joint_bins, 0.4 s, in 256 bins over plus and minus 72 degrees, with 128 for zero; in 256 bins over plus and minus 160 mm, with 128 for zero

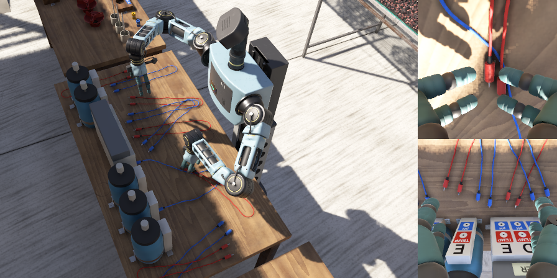R joints 65 74 -53 125 -88 105 139, 381 -290 243, 0 0 -100, 0 100 0, 112, tips 19 -66 131, 19 66 131, -19 66 131, -19 -66 131. L joints 48 45 -85 129 -128 89 116, 292 110 28, 0 0 -100, 84 55 0, 22, tips 19 19 108, 19 -19 108, -19 -19 108, -19 19 108. Torso joints 724. Base. Camera 749 1036 1626, -30 -52 -80, -90 44 5

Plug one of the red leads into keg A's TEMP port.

128 128 128 128 128 128 128 255 128 128 128 128 128 128 128 128 128 128 128 128 128 113 124 111 124 124 128 47 128 128 129 128 127 129 128 127 129 128 129 129 128 128 128 128
